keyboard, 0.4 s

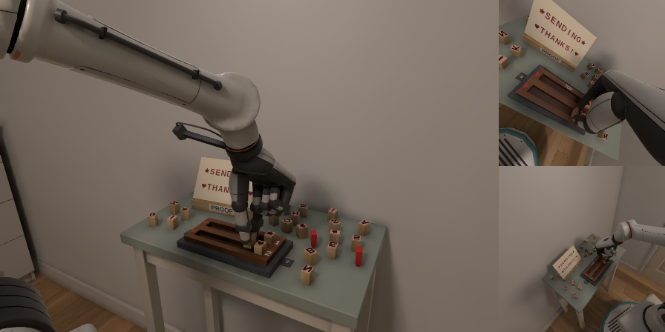R -5 352 590, -8 98 -17, 51 18 84, 6, tips 21 46 177, 23 84 179, 10 64 89, -14 60 80, -31 60 72. Base. Camera 1238, -1 33 94, 100 3 0

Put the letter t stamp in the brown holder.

> d4 f7 s2 i2 e1 l1 x6
